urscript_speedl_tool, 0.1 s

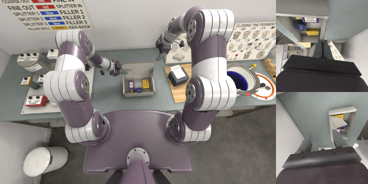R 127 586 527, -22 96 14, 6 16 -99, 68. L -93 713 473, 64 75 18, -6 -18 98, 8. Base. Head 0 66. Camera 870, 0 91 40, 100 0 0

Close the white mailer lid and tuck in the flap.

speedl(in_tool([-0.222, 0.003, 0.023, 0.03, 0.56, 0.02]), a=5) # right
rq_move(72) # right
speedl(in_tool([0.000, 0.000, 0.000, 0.00, 0.00, 0.00]), a=5) # left
rq_move(255) # left
set_base([0.000, 0.000, 0.00])
set_head([0.00, 0.00])
